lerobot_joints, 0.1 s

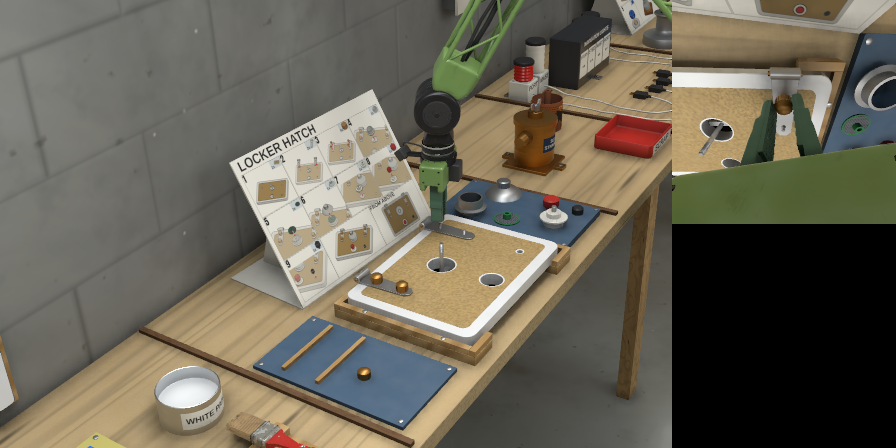R joints 15 36 115 -1 28 -167, 741 -189 67, 0 -1 -100, -46 -89 1, 21. Torso joints 644. Base. Camera 1112 1419 979, -9 -87 -48, -99 14 -7
{"j1.pos": 15.3, "j2.pos": 36.5, "j3.pos": 115.2, "j4.pos": -0.8, "j5.pos": 28.2, "j6.pos": -167.1, "grip.pos": 21, "t1.pos": 644.3, "forward.pos": 0.0, "left.pos": 0.0, "turn_left.pos": 0.0}

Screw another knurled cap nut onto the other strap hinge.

{"j1.pos": 15.4, "j2.pos": 36.6, "j3.pos": 115.7, "j4.pos": 0.2, "j5.pos": 27.4, "j6.pos": -168.0, "grip.pos": 15, "t1.pos": 644.3, "forward.pos": 0.0, "left.pos": 0.0, "turn_left.pos": 0.0}
